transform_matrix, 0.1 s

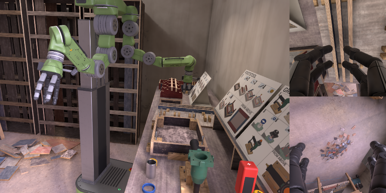R 105 -723 337, 2 -42 -91, 51 -78 37, 126, tips 18 -74 147, 18 74 147, -18 74 147, -18 -74 147. L 531 315 170, -1 16 -99, -1 -99 -16, 20, tips 19 18 146, 18 -18 147, -18 -18 146, -18 18 146. Base. Camera 663 -1316 571, -27 92 -27, 95 30 4
right matrix: 0.863 0.505 0.021 0.105 0.466 -0.777 -0.423 -0.723 -0.197 0.375 -0.906 0.337; gripper: 0.126; thumb: 0.018 -0.074 0.147; index: 0.018 0.074 0.147; middle: -0.018 0.074 0.147; ring: -0.018 -0.074 0.147
left matrix: 1.000 -0.010 -0.011 0.531 -0.008 -0.987 0.163 0.315 -0.012 -0.163 -0.987 0.170; gripper: 0.020; thumb: 0.019 0.018 0.146; index: 0.018 -0.018 0.147; middle: -0.018 -0.018 0.146; ring: -0.018 0.018 0.146
base: 0.000 0.000 0.000

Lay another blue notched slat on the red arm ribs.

right matrix: 0.863 0.505 0.022 0.105 0.466 -0.777 -0.423 -0.722 -0.196 0.375 -0.906 0.337
left matrix: 0.995 0.094 -0.023 0.540 0.097 -0.981 0.169 0.290 -0.007 -0.170 -0.985 0.137; index: 0.018 -0.018 0.146; middle: -0.018 -0.018 0.147; ring: -0.018 0.017 0.146
